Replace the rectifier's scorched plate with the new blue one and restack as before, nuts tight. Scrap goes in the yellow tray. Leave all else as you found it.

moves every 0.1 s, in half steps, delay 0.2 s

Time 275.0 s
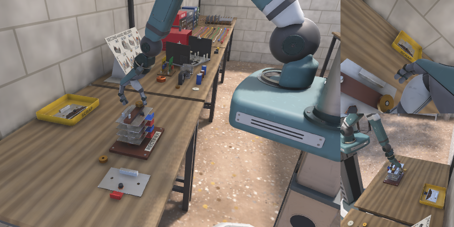C529 R467602456516598492411518542075t512499624i524589625m507589625e526470432

R470500497500498502500t504509501
R474500509t502510501
R481500517500502500500t499509501
R493500524500504500500t497508500
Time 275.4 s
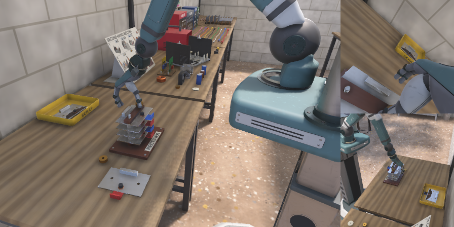C529 R462602453516598493410518540075t519499624i524589625m507589625e524471430

R503500528500504500500t494506500
R513500529500506500500t491503500
R523502525500506500500t489498500
R529502513500504500500t489493500
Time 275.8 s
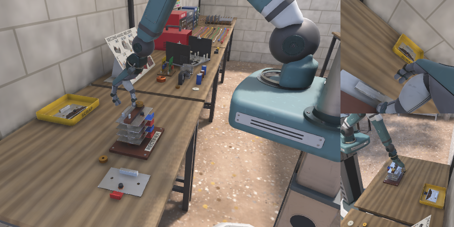C529 R460602457516598493411517542064t524510625i524589625m507589625e524472432

R532502502t491489499
R528502491t495486499
R521502483t500486499
R507500478500496500500t503488499
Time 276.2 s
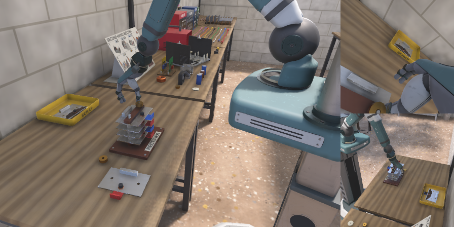C529 R464602460515599492412517545060t510515624i524589625m507589625e526471433

R497500474500494500500t506492500
R487500475500494500500t506497500
R479500479500494500500t507500501
R475500487t506503501
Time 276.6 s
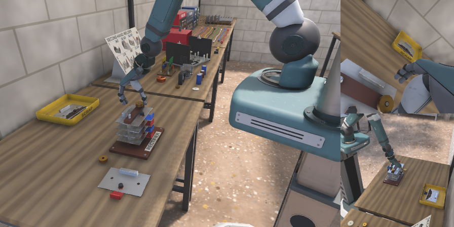C529 R466602456516598493411517542076t509499623i524589625m507589625e526470432

R470500497500498500500t505506501
R474500507t503508501
R481500517500502500500t500509501
R493500524500504500500t498510501
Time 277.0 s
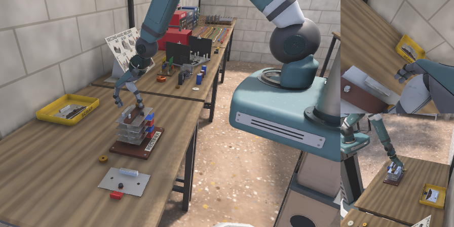C529 R462602453516598493410518539078t517496624i524589625m507589625e524471430

R501500528500506500500t495509500
R513502529500506500500t491509500
R521502527500504500500t489507500
R527502519502502500500t483504501
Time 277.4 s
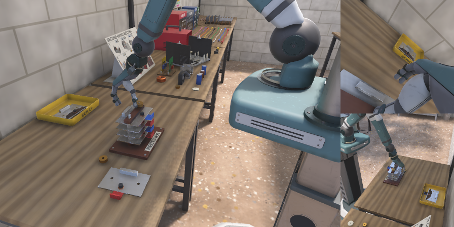C529 R460602456516598492411518542073t528502624i524589625m507589625e524472432

R534504508500500500500t480496501
R531506489t481489500
R521504477500496500500t487485499
R507502472500494500500t493486499
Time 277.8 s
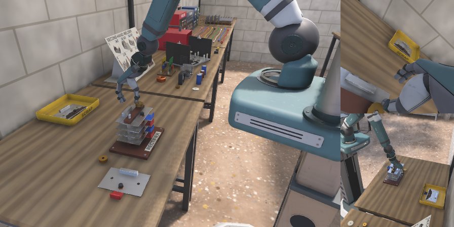C529 R464602461515598492413518546056t518519624i524589625m507589625e526471434

R497500472500494500500t499491499
R485500473500494500500t503494500
R479500479500494500500t506497500
R475500487500494500500t508500501
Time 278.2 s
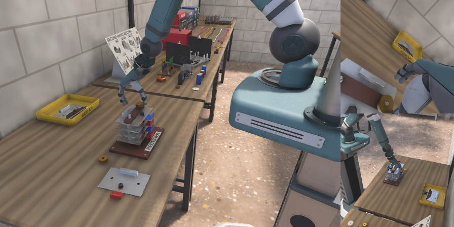C529 R466603456516598492411518543072t504502623i524589625m507589625e526470432

R470500495t512504502
R470498509t512508502
R473498519500502502500t510512502
R485498529500504502500t505515501
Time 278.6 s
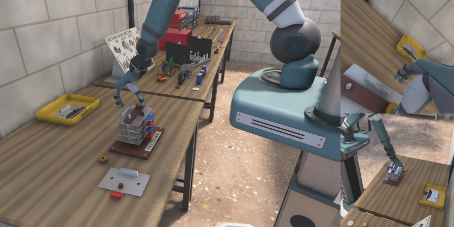C529 R463603453517598493410518539081t509493623i524589625m507589625e524471430

R496500532500506500500t499517501
R511500531500506500500t494513500
R517498529500506500500t492512501
R521498529500506500500t486512501
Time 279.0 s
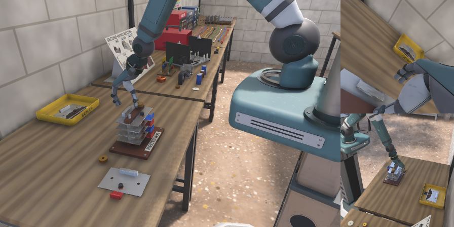C529 R460603456516598492411518542075t528499624i524589625m507589625e523472432

R525498527502504500500t480510501
R527492521502502500500t472508502
R527484517502502500500t464504503
R517476511t456501504
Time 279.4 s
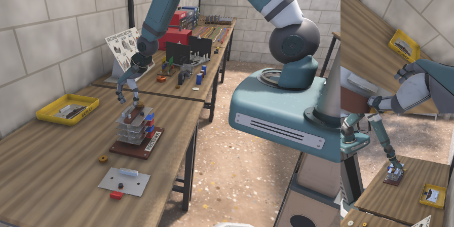C529 R464602461515598491413518547066t547508621i524589625m507589625e526471434

R510478504t450499503
R490482500t478496499
R476484495t502493500
R482492497500496500500t510493501
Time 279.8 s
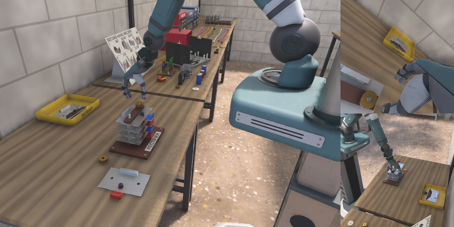C529 R469598465515598491415517549062t510512624i524589625m507589625e530468434

R494496500500498500500
hold
hold
R498488496t501508500i499493500m500494500
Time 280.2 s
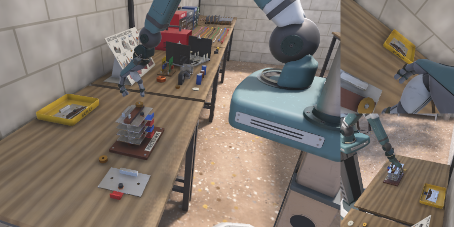C529 R466596464515598492414517547069t513505624i524589625m507589625e529468434

R496478492500498500500t501513500i499487500m500488500
R489478471502492502500m500488500
R483488447504488506500t500503500i500498500m500499499
R474494423504482508500t500509499i500496500m500497499
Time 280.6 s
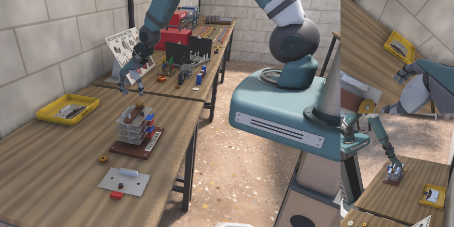C529 R465594463515599492413517547057t515511624i524582625m507584625e530466432

R467498406504478508500t500501500i500499500m500498500
R463504396504476510500t500507500i500495500m500493500
R463512394502476510500t500501500i500499500m500499500
R465526398502478510500t500498500i500501500
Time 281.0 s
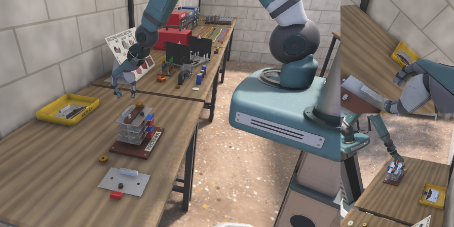C529 R460592449511599496408512536042t515520624i523576625m507578625e530465426

R467540402502478508500i500502500m500501500
R468556408502480508500
R470570416500482506500
R474580425500484506500
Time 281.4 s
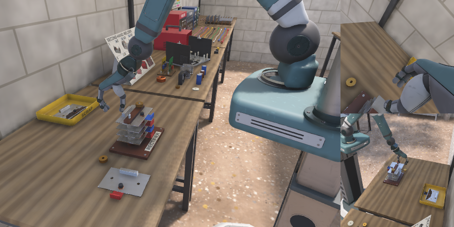C529 R453597429505600499402505521042t515519624i523576625m507576625e524468418

R477584433500486504500
R484584449500490504500
R490580465500494504500
R495562482
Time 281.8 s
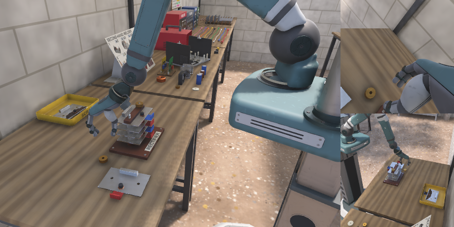C529 R447613414502600500400502509043t515518624i523576625m507576625e512480412

R498542492
R500520498500500500500
hold
hold
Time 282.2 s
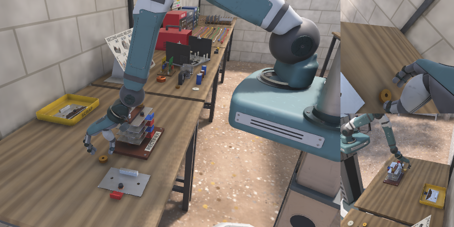C529 R445626410500600500400500506043t515518624i523576625m507576625e505491410

R502512498
R502524496
R502528496
R500524498
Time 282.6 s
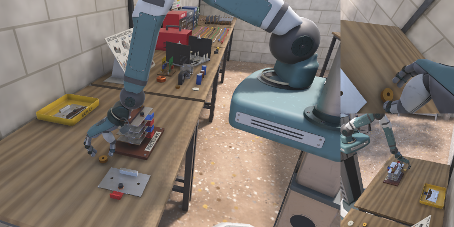C529 R445628409500600500400500506043t515518624i523576625m507576625e504492410

R502514500
hold
hold
hold
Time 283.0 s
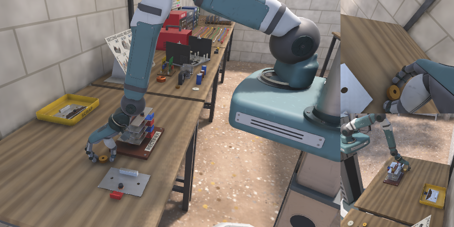C529 R446633409500600500400500506043t515518624i523576625m507576625e502496410

Rt500504500i500496500m500496500
hold
Rt500504500i500496500m500496500
Rt500504500i500496500m500496500
Ri500496500m500496500
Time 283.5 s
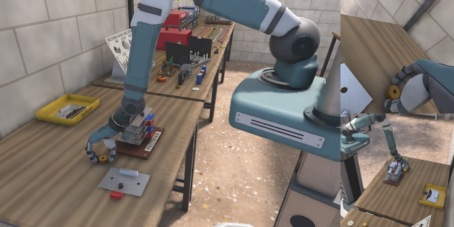C529 R446632409500600500400500506037t515521624i523573625m507572625e502496410

Rt500503500i500496500m500496500
Rt500503500i500496500m500496500
Rt500503500i500496500m500496500
Rt500503500i500496500m500496500
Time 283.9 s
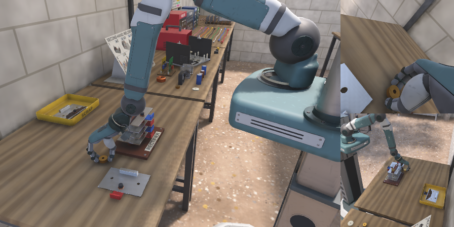C529 R446632409500600500400500506028t515524624i523568625m507568625e502496410

Rt500499500i500496500m500501500
Rt500504500i500499500m500499500
R500502500t501512497i500497498m500496498
Rt501518495i499494498m499492497
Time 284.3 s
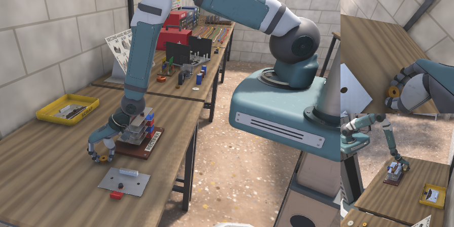C529 R446632409500600500400500506025t515525624i524564625m507566625e502496410

Rt501512497i499495499m499495498
R500492500t501512497i499493498m500494498
R500478500i499492498m500493498
R504454504t501513497
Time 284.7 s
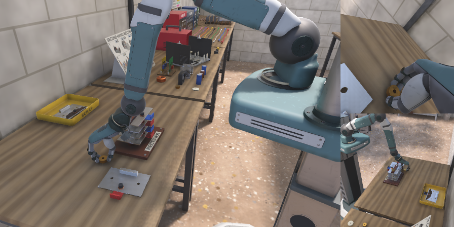C529 R446632409500600500400500506022t516528624i524565625m506565625e502496410

R510428508
R517408517500504500500t501515496i499492498
R527400527500506500500t501517495i499491497m500492497
R534398536500508500500t502518495
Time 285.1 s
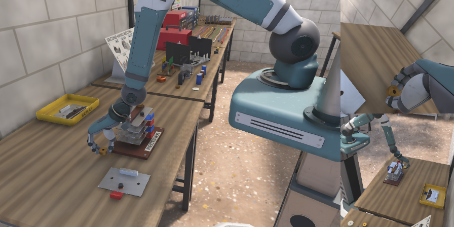C529 R447621410500600500400500506022t515528624i524565625m506564625e506489410

R536396540500510500500t502519494i498490497m500491497
R540404542500512498500
R548418550500514498500
R553444557500514498500
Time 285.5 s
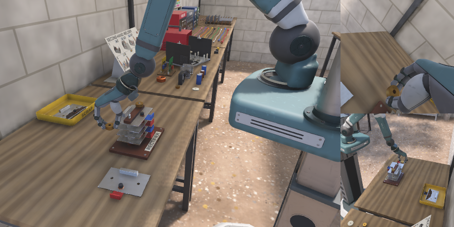C529 R454600417499600500401499512021t515528624i524564625m507564625e519471412

R553472559500516498500
R544498548500512498500
R527516529500508500500
R511520515
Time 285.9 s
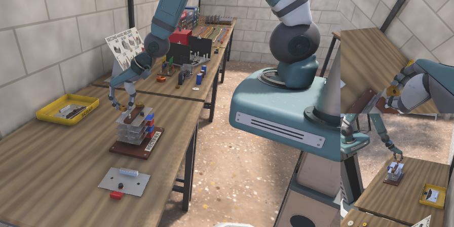C529 R464591428500600499403500523021t515528624i523565625m507564625e533460416

hold
hold
R502500502
R500500502500500500500
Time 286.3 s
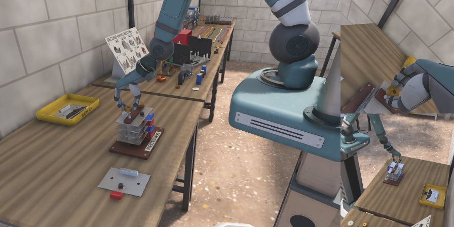C529 R467593430500600500403500525021t515528624i523565625m507564625e532461418

R500500500
R500500500
R500506500502498500500
R500512502
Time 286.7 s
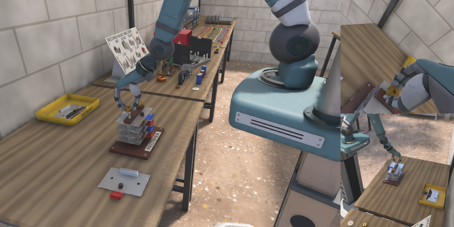C529 R467594430500600500403500525021t515528624i523565625m507564625e532461418

R500514502
R500512502
R500510500500500502500
R500508500
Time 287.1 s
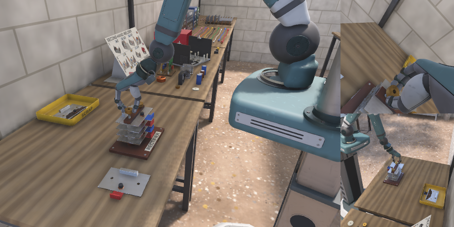C529 R467596431500600500403500524021t515528624i523565625m507564625e530462418

R500506500
hold
hold
hold
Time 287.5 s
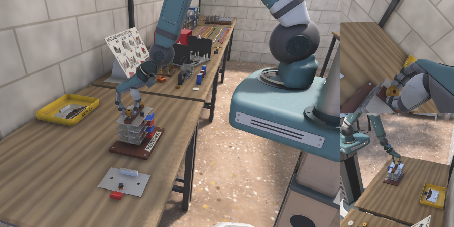C529 R466597431500600501403499524021t515528624i523565625m507564625e529464419

R500506500
R500514500
R500512500
hold
hold
